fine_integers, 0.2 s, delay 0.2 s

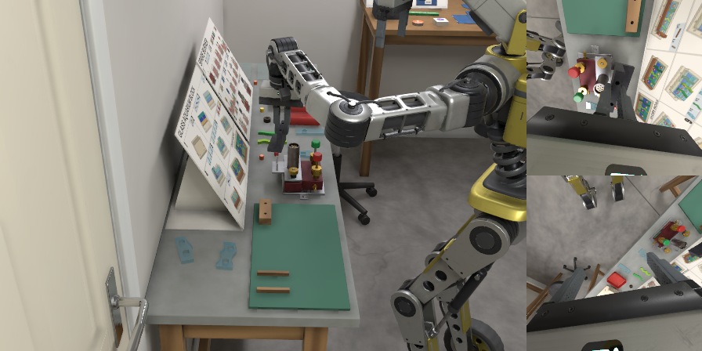R 339 36 363, 0 0 -100, 0 100 0, 110. L 452 365 181, -1 0 -100, 89 46 -1, 12. Camera -366 1484 889, 53 -67 -52, -78 -62 1
33930,3642,36281,6,31400,17,11000,45173,36526,18064,-16306,-26760,109,1215

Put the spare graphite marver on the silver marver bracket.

33904,3633,36285,15,31407,28,11000,47801,34541,14314,-13864,-28206,-48,0
